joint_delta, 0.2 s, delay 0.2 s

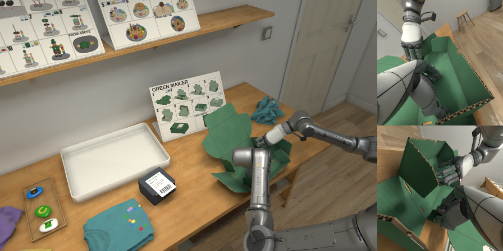R joints 23 25 -28 105 42 -58 -64, 670 -117 874, 65 -1 -76, 1 100 0, 0, tips 17 40 134, 23 54 135, 6 54 135, -11 54 131. L joints 35 28 -43 99 60 -68 -27, 594 45 837, 3 -1 -100, -19 98 -2, 84, tips 10 0 133, 26 -100 135, 7 -100 135, -11 -102 131. Torso joints 784. Base. Camera 174 795 1780, 59 -52 -62, -67 -74 -2

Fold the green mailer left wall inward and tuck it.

R516508498487558432543500t501524490i499490496m500494497r500497499 L502493487479488498499498t500497501i499501501m500499501r500500500 T498 B500500500
